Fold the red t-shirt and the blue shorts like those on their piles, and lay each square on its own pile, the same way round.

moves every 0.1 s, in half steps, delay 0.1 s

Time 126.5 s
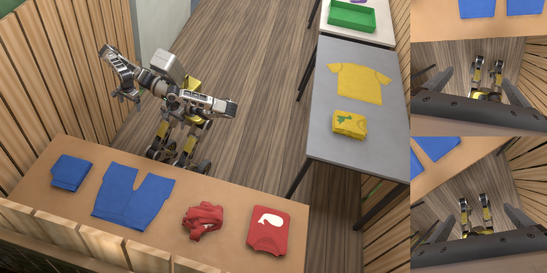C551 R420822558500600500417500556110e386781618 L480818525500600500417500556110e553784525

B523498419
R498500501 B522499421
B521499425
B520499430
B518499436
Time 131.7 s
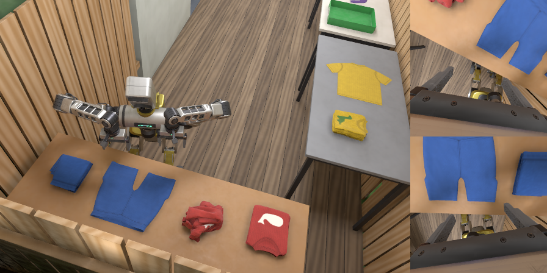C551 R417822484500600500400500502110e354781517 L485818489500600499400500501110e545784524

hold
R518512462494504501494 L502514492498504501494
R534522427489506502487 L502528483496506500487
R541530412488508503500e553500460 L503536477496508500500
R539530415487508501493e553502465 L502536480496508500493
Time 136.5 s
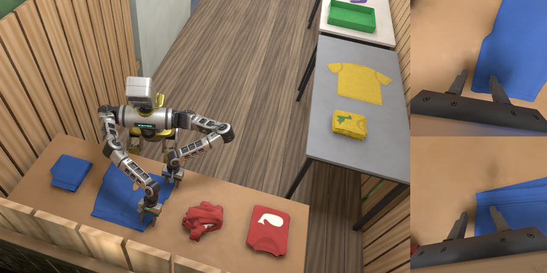C551 R459884414489591459404500527050e412823484 L486885470496599484404500527050e551807506

R499506498 L500506500
R499506498 L500506500
hold
hold
R502504499
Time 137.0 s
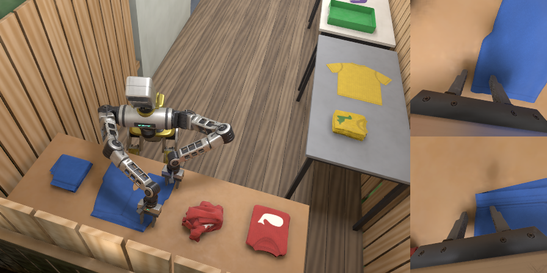C551 R459885413489591459404500527050e412824483 L486885470495599484404500527050e551807506

R501504497 L502504499500500500500
R499504498
hold
L500506500
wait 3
R499506498 L502504499
hold
hold
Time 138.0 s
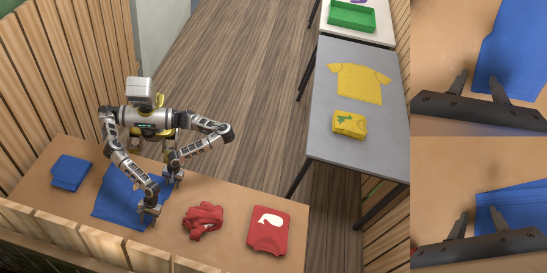C551 R459885413488591459404500527050e413824483 L486885470495599484404500527050e551808506

R499506498500500500494 L500506500500500500494
R497506499 L497504499
R495506499500500500488 L497504502501500497493
R493506500 L496504500
R494506501500500500494 L497506502500500500494
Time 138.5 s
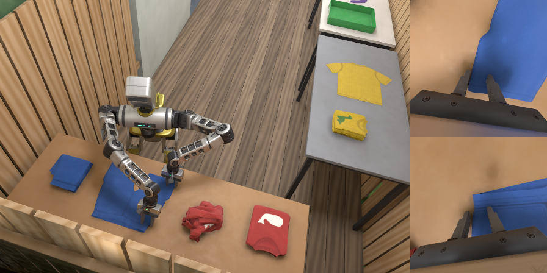C551 R458885413488590459404500527038e412824483 L485885470495599484404500527037e551808505

R494506501 L495506503
R494506501502500499490 L495506503500500500492
R493506500502500499490 L494506501
R493506500502500499496 L497506502502500499495
R494506501 L495506503
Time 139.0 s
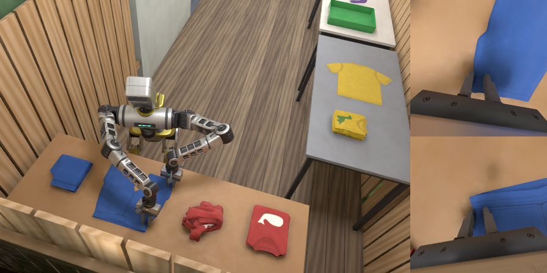C551 R457885413488590459404500527018e410823483 L484885471495598483404500527018e550807505

R494506501500500500493 L495506503502500499493
R494506501 L495508503
R494506501500500500497 L497506502500500500497
R491508501 L495506503
R493508500502500499495 L495506503502500499495
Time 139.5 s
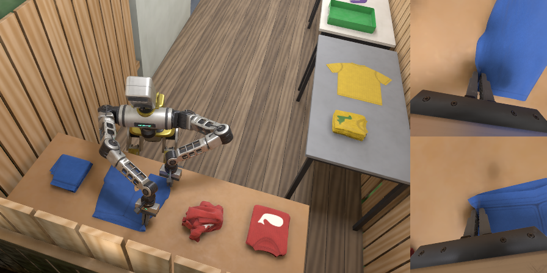C551 R456885414489590459404500527005e408822482 L482885471495598483404500527006e549807504

R493506500 L494506501
R494506501 L497506502
R496508500
hold
R497506499
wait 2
R496494500 L498490501
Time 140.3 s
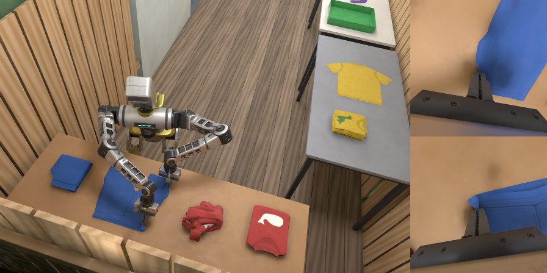C551 R455885414489590459404500527003e407821482 L482885471495598483404500527003e548807503

R495480499501502502500 L496472500
R493468500 L493460500
R494464501 L490456503
R489464502 L486452504
R486464504 L480450505
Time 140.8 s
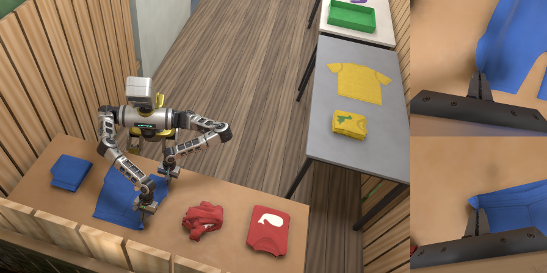C551 R454879414488591459404500528003e406818483 L480878472495599484404500527003e548804504

R482464506 L474450508e481470504
R480466505 L471454510e479470503
R478470506 L468458509e477474500
R476474507 L468462509e476476498
R476474507 L466466508
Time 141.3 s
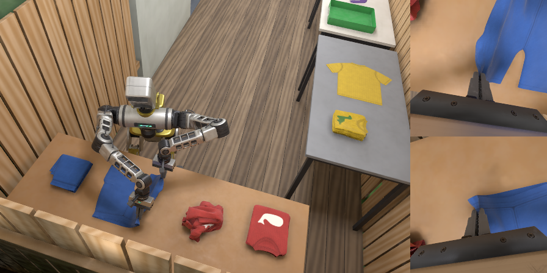C551 R448869416488591459404500528003e399811484 L472864474495599484404500527003e541796505

R474476508 L462470510
R472480507 L460474511
R470484508 L459474512
R468484509 L454478513
R465486511 L448482514e454476492
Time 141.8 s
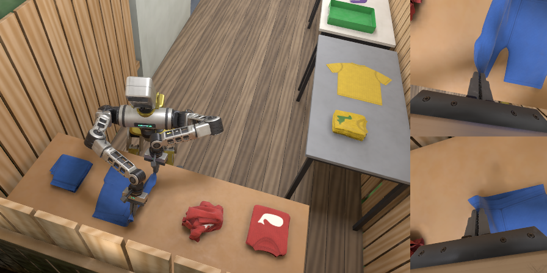C551 R442864418488591459404500528003e392807485 L463857476496599484404500527003e534791503

R460486511 L443484517e448474493
R456488512 L438484517e445478492
R456492512 L438488517e445484492
R457496513 L438492517e445486492
R457500513 L439498519e442488492
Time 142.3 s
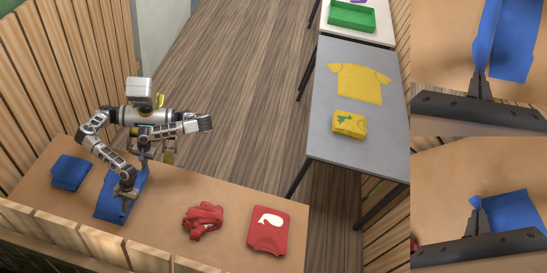C551 R430861421488591459404500528003e379802488 L446852481496599484404500527003e517785501

R456502512 L439504519e440490493
R456508512 L438512517
R457510513 L438516517
R459512512 L441518518
R462514510 L447518517
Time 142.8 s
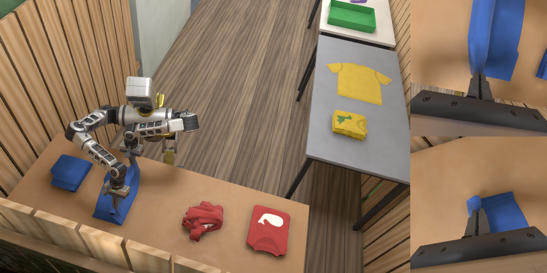C551 R419862424488591459404500528003e369801490 L431854485496599484404500527003e503784499

R466516508 L452520514
R468516509 L457524513e453504502
R471520510 L459528512
R474522508 L463530512
R476524507e483502507 L465532511
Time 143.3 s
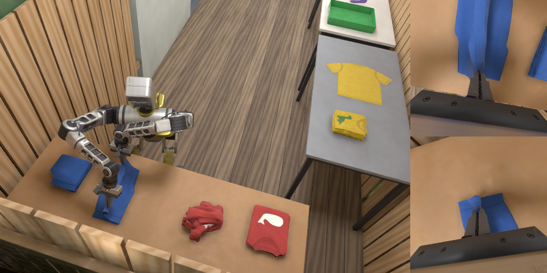C551 R410866427488591459404500528003e361802493 L418860489496599484404500527003e489785498

R476526507 L468534509
R478526506 L470538508
R480530505 L473540509
R484532505 L474542508
R486530504 L479542507
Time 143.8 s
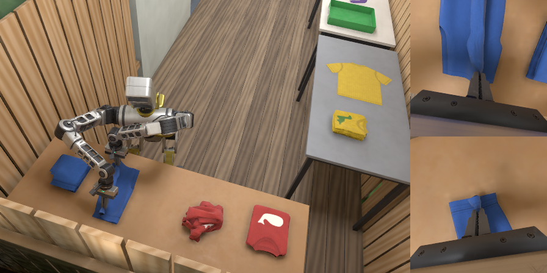C551 R404873429488591460404500528003e356804494 L409870492496599484404500527003e479790497

R491520501 L489528504
R497506499 L497510502
hold
L501500502500502500500
hold
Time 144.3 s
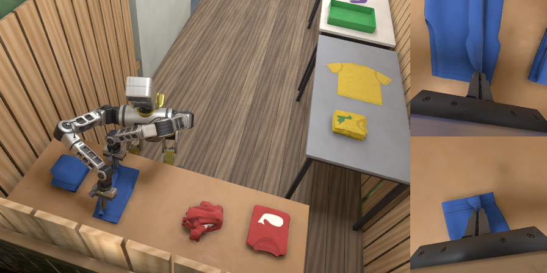C551 R402878429488591460404500528003e355806494 L406876492495599484404500527003e475792497

R500500500 L498500501500500500500
R497506499 L493508504
R494512501 L487518505
R494516501 L485524506
R494514501 L486522508
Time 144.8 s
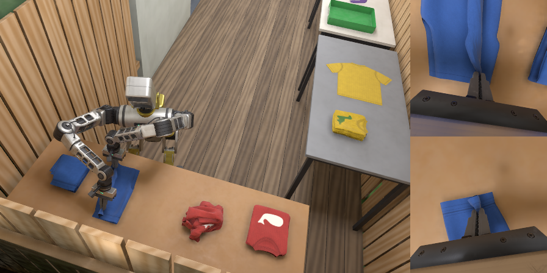C551 R401879429488591460404500528003e354806494 L405878493495598483404500528003e473793497

R494510501 L490516506
R494506501500500500518 L491510505500500500518
R496504500 L493504504
R496502500500500500522 L494500501500500500528
R497502502 L496500500
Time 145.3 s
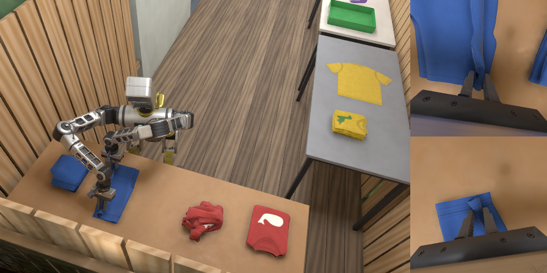C551 R400881430488591460404500528036e353807494 L402881494495598483404500528036e469795497

R495500503500500500521 L497500502500500500521
L497500502e500508493
R496500500500500500521 L497500499500500500521e502512487
R496500500 Le502510492
R497500502
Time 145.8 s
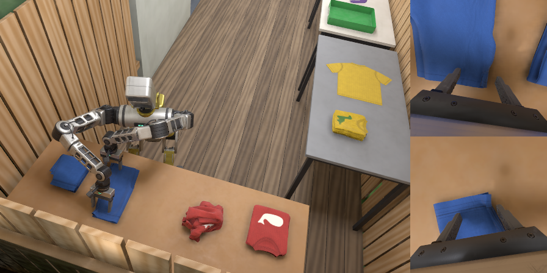C551 R399881430488591459404500528085e352807495 L401881494495598483404500528085e469797496

R498500501
hold
hold
R499476503501508495500 L501478502
R500452504504516491500 L505454504
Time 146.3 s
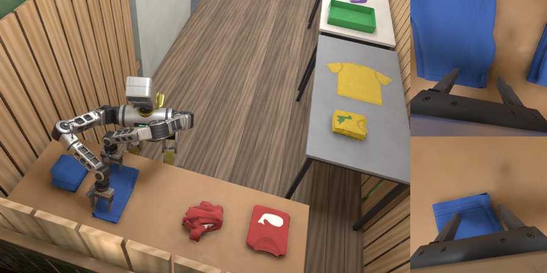C551 R398881430488591460404500528085e352808495 L401881494495598483404500528085e469797496

R501444506505520488500 L509444504
R502456508505522488497 L514450501
R503466510505526488500 L521456500504502502500
R504472511506528490500e509482504 L526458501505502504500
R507476512507530492500 L538460499505504504500
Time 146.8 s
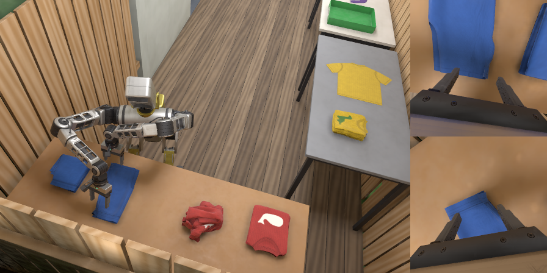C551 R399868433490594467414509550082e351803498 L406867495493599485404498528085e478791496

R506476515506530490500 L547462498505504504500
R509480516507530489500 L557464495505504504500
R509482516507530489496 L563466496505504504500e577486497
R511484519506528490500 L569468495506504503500e582490502
R512484521506528490496 L569468492506504503500
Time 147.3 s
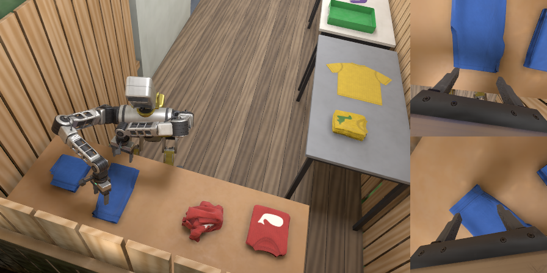C551 R401863436491596474431513571078e353800499 L420858494489599489405493532085e494788495

R510488522507530489500 L568470491505504504500
R512490521507530489500 L566472490505504504500
R510494522506530490500 L561476490506504503500
R511496524506530490497 L556478489506504503500
R509500525507530492500 L550478487505504504500e560510512
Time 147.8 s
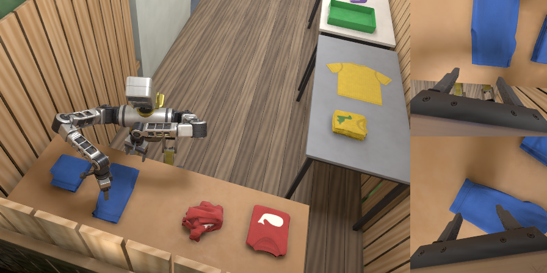C551 R404860443495598482454514588073e353799500 L437850491485599495407487535085e516790495

R509500525506530494500 L549480488504504502500
R510502526507530496500 L546480487504504502500
R511504528507530496497e507488505 L543482487505504504500
R511506531507530496500 L541482488505504504500
R512506532507530496500 L541482488505506504500
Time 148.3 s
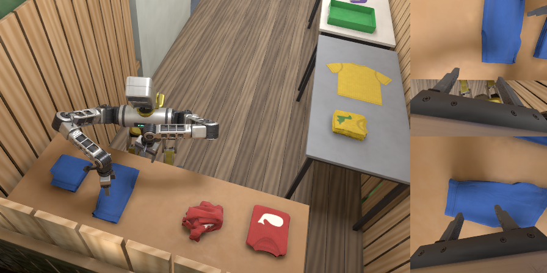C551 R407861451496599490484509598070e354796501 L451844488480598500409482538085e533796499

R513510534507530496500 L540484489505506504500
R514512536507530496497 L540486489504504502500
R514512536506532494500 L540486489504504502500e532512516
R512514537506532494500 L537486488505504504500e531512517
R513516539509530495500 L537490488505504504500
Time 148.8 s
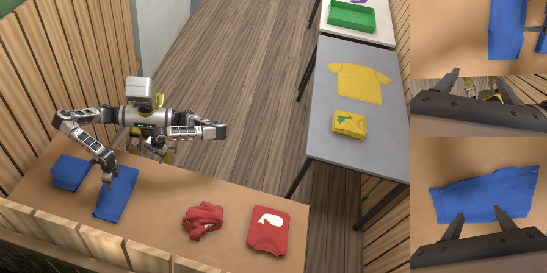C551 R410864460498600496514504599067e353795502 L462840485476597504412477541085e543800502

R512518537507528496500 L533492490504504502500
R508512523503518498500 L520496495
R502504508502506499497
L500500500500500500500
hold
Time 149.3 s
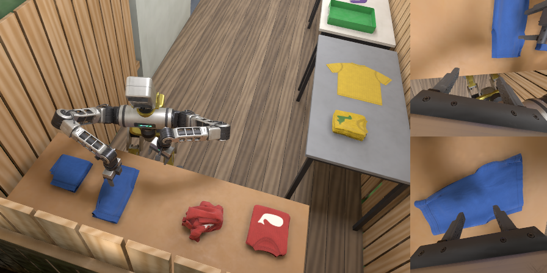C551 R412866465500600500527500596064e353795503 L466839483475597507413475543085e546802504

hold
hold
R501526497e503504494
R500550496e505512485
R500558496500500500500e504516484
R501550497
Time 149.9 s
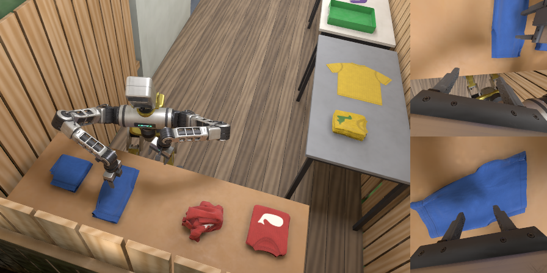C551 R412873465500600500527500596064e354797500 L466839483475597507413475543085e546802504

R501540497
R499530498
R499522498
R500518500
R500512500
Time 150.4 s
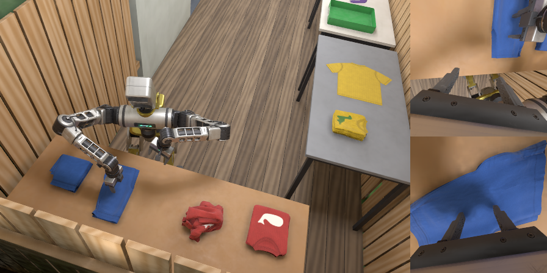C551 R412882464500600500527500596064e355800498 L466839483475597507413475543085e546802504

R500508500
R500504500
hold
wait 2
R500502500
R500506500
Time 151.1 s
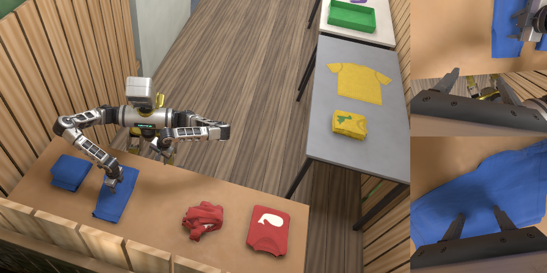C551 R412884464500600500527500596064e355800497 L466839483475597507413475543085e546802504

R500508500
R500508500
R500506500
R500506500
hold
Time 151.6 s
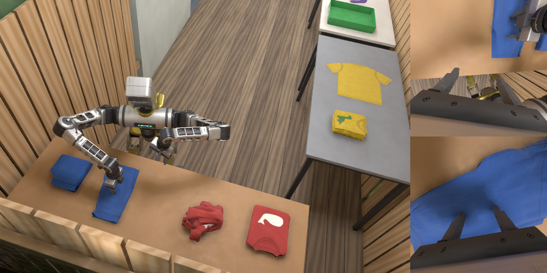C551 R412885464500600500527500596064e355801497 L466839483475597507413475543085e546802504

hold
R500506500
hold
hold
R500506500500500500492
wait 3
R500506500500500500492
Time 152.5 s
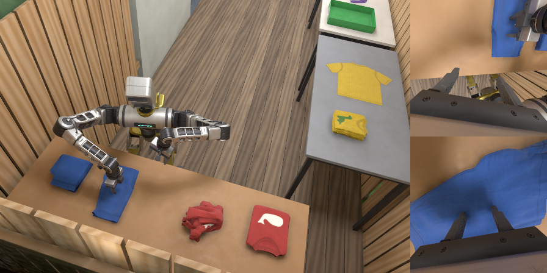C551 R412885464500600500527500596056e355801497 L466839484475597507413475543085e546802504

hold
R498506501500500500493
hold
R498508501500500500492
hold
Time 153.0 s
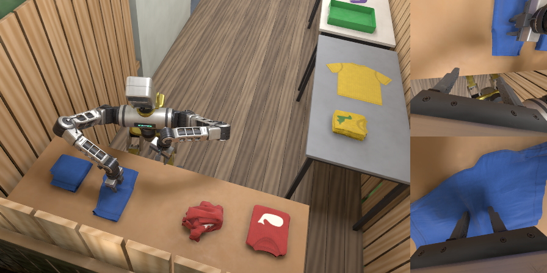C551 R412885464500600499527500596034e355801497 L466839483475597507413475543085e546802504

R500506500500500500493
hold
R500508500500500500492
hold
R497506499501500502493
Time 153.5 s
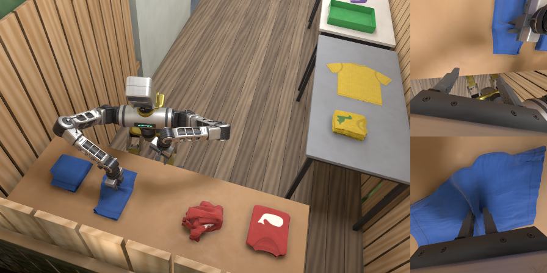C551 R412885464501600499527501596020e355801497 L466839484475597506413475543085e546802504

hold
R497508499500500500493
hold
R498508501
hold
hold
R498506501
hold
R498508501
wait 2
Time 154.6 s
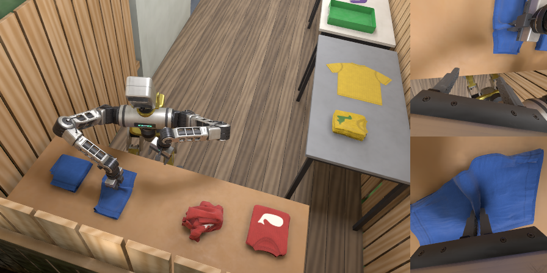C551 R412885464501600499527501596008e355801497 L466839484475597507413475543085e546802504

R498506501
hold
hold
R498508501
hold
hold
hold
R498506501
hold
hold
R498508501
hold
hold
hold
R498506501
hold
hold
R498508501
hold
hold
R498506501
hold
R498508501
hold
hold
hold
R498506501
hold
hold
R498508501
hold
hold
R498506501
hold
R498508501
hold
hold
R498506501
hold
R498508501
hold
hold
R498506501
hold
R498508501
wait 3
R498502501
R498502501503502501500
R498502501
R498498501
R498492501501500502500
R498488501
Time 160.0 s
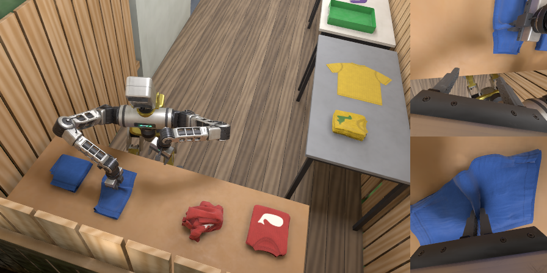C551 R412885464500600500528500596008e355801497 L466839483475597507413475543085e546802504

R500484500
R499476498
R499468498
R501460497
R501452497
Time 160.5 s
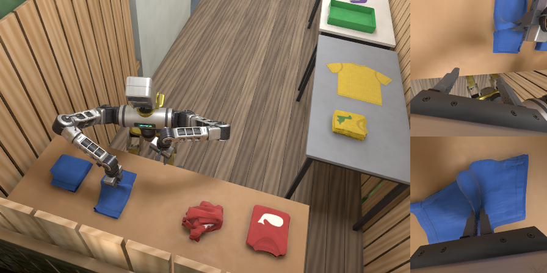C551 R412877464500600501528500596007e354799499 L466839483475597507413475543085e546802504

R499448498
R500448500
R501448497
R501448497e505480513
R499448498e506478515
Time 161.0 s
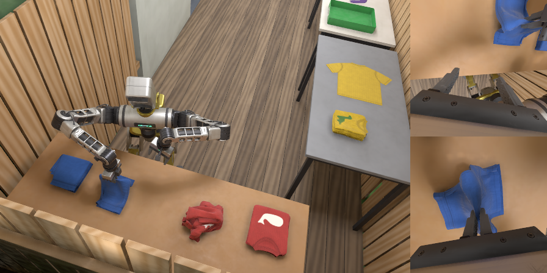C551 R412863463500600500528500596007e353794503 L466839483475597507413475543085e546802504

R499446498
R501444497
R500442496
R500442496
R500438496
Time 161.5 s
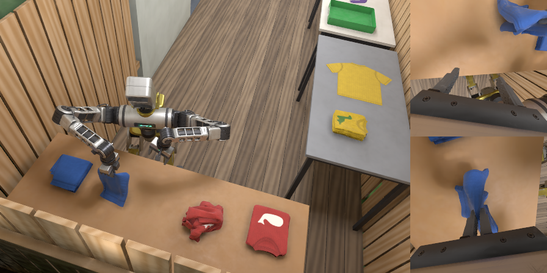C551 R412849463500600501528500596007e354791505 L466839483475597507413475543085e546802504

R498436497
R500436496e515480510
R499434494e518478511
R499432494e520480507
R497434495e519484505
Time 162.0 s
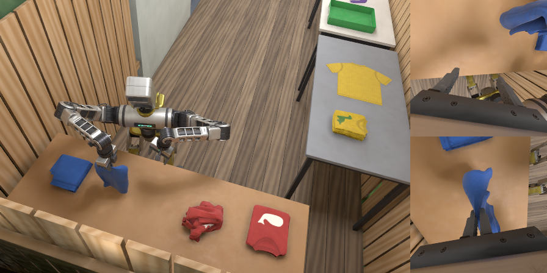C551 R412832461500600501528500596007e357786508 L466839483475597507413475543085e546802504

R499460498
R500486500
hold
hold
hold
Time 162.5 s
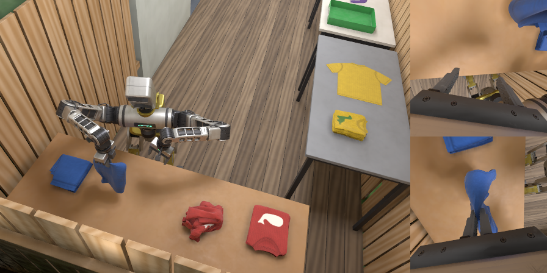C551 R411825461500600501528500596007e360784509 L466839483475597507413475543085e546802504

hold
hold
hold
hold
hold
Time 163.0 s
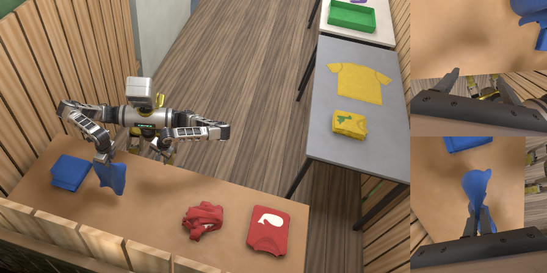C551 R411825461500600500528500596007e360784509 L466839483475597507413475543085e546802504

hold
hold
hold
hold
hold
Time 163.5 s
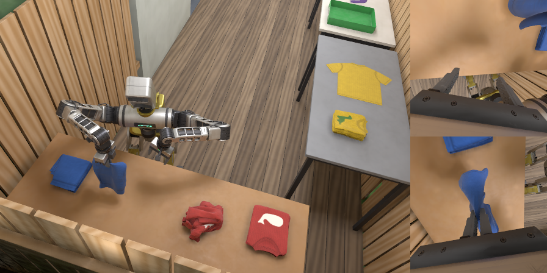C551 R411825461500600501528500596007e360784509 L466839483475597507413475543085e546802504

hold
hold
hold
hold
hold
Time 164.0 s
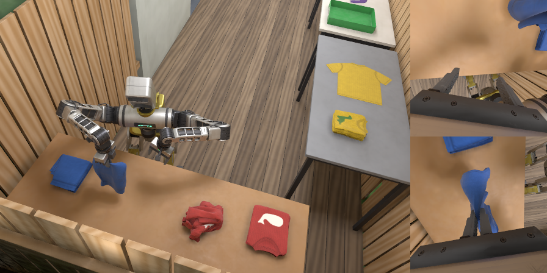C551 R411825461500600501528500596007e360784509 L466839483475597507413475543085e546802504

hold
hold
hold
hold
hold
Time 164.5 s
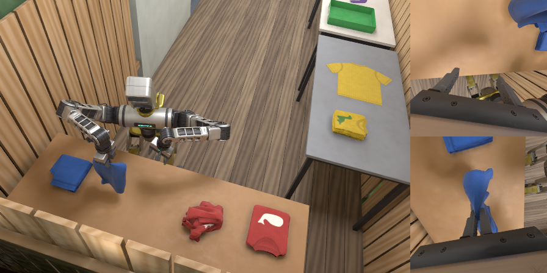C551 R411825461500600501528500596007e360784509 L466839483475597507413475543085e546802504

hold
hold
hold
hold
hold
